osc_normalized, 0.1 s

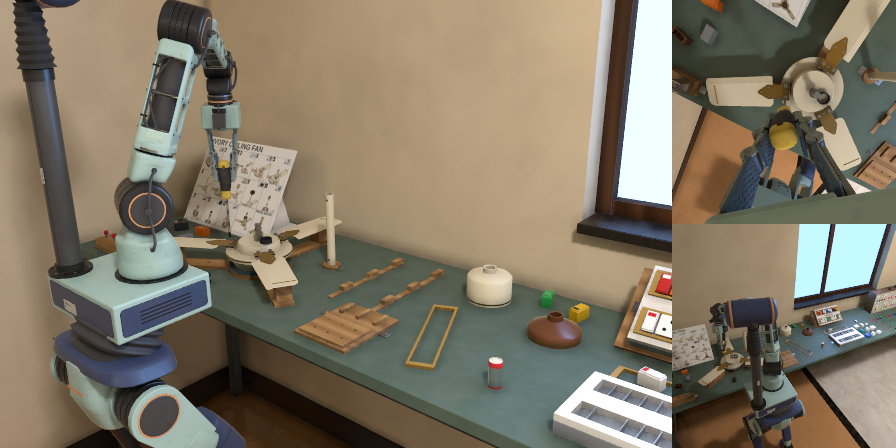R 403 212 273, -1 3 -100, 70 -71 -2, 31. Base. Camera -651 -1167 689, 69 65 -31, 67 -74 -3

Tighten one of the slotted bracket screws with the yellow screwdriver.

[0.003, -0.002, -0.001, 0.000, 0.000, 0.356, 0.68, 0.000, 0.000, 0.000]
